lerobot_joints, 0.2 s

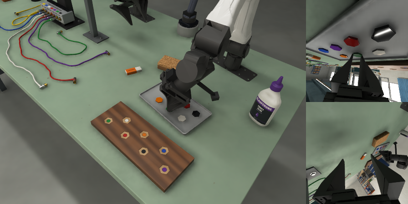R joints 36 -25 137 32 70 23, 228 -89 99, 26 60 -76, -39 78 48, 75. L joints -11 8 124 23 60 -48, 416 311 17, 45 -42 -79, 69 73 0, 22. Camera 783 636 545, -46 -52 -72, -75 66 2
{"right_j1.pos": 35.5, "right_j2.pos": -25.2, "right_j3.pos": 137.2, "right_j4.pos": 31.7, "right_j5.pos": 70.3, "right_j6.pos": 23.1, "right_grip.pos": 100, "left_j1.pos": -11.1, "left_j2.pos": 8.2, "left_j3.pos": 124.1, "left_j4.pos": 23.1, "left_j5.pos": 59.8, "left_j6.pos": -47.7, "left_grip.pos": 29}

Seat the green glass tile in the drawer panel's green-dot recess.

{"right_j1.pos": 35.5, "right_j2.pos": -25.2, "right_j3.pos": 137.2, "right_j4.pos": 31.7, "right_j5.pos": 70.3, "right_j6.pos": 23.1, "right_grip.pos": 100, "left_j1.pos": -11.2, "left_j2.pos": 8.1, "left_j3.pos": 123.8, "left_j4.pos": 23.9, "left_j5.pos": 59.8, "left_j6.pos": -47.9, "left_grip.pos": 24}
